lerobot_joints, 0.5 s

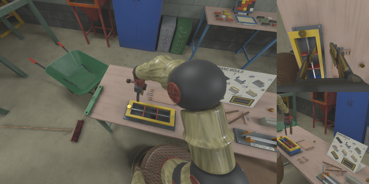R joints -38 10 33 94 1 43 127, 452 334 133, -1 0 -100, 100 2 -1, 54. Torso joints 259. Base. Camera 43 216 876, 51 16 -85, 30 -95 0
{"j1.pos": -38.1, "j2.pos": 9.9, "j3.pos": 32.7, "j4.pos": 94.3, "j5.pos": 0.6, "j6.pos": 42.9, "j7.pos": 126.7, "grip.pos": 41, "t1.pos": 258.8, "forward.pos": 0.0, "left.pos": 0.0, "turn_left.pos": 0.0}

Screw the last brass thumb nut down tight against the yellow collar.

{"j1.pos": -27.4, "j2.pos": 15.9, "j3.pos": 30.6, "j4.pos": 87.3, "j5.pos": -0.1, "j6.pos": 45.8, "j7.pos": 67.4, "grip.pos": 41, "t1.pos": 258.8, "forward.pos": -0.1, "left.pos": 0.1, "turn_left.pos": 0.0}
